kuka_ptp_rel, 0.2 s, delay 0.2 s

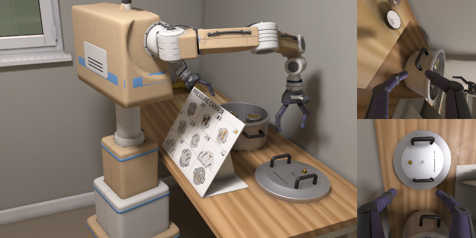R joints 98 37 -120 59 -75 14 -49, 462 -452 191, -3 -10 -99, -94 33 0, 85, tips 0 -51 146, 0 50 147. L joints 67 34 -102 84 -10 1 -112, 496 73 140, 39 -71 -59, 28 -52 81, 35, tips 0 26 146, 0 -26 147. Torso joints 654. Base. Camera -668 -1266 801, 54 74 -40, 81 -59 1

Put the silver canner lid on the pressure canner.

R: PTP_REL {A1 -2.15, A2 3.88, A3 2.12, A4 0.84, A5 1.88, A6 -0.52, A7 14.65}
R: GRIP(85.8)
L: PTP_REL {A1 -1.27, A2 -1.76, A3 0.03, A4 -3.33, A5 1.17, A6 1.77, A7 -0.39}
L: GRIP(35.1)
SET_torso({t1 2.7})
